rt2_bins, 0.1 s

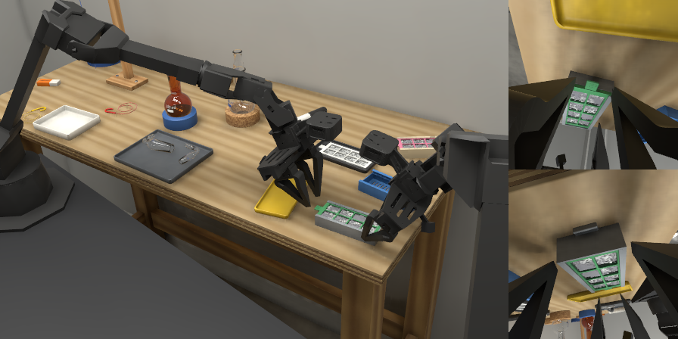R 410 -135 26, -10 58 -81, -98 -19 -1, 66. L 387 -20 41, 9 -45 -89, 98 19 0, 33. Camera -225 -530 639, 57 60 -56, 70 -71 -6

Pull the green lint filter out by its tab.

0 128 128 127 128 128 128 0 128 128 127 129 128 128 128
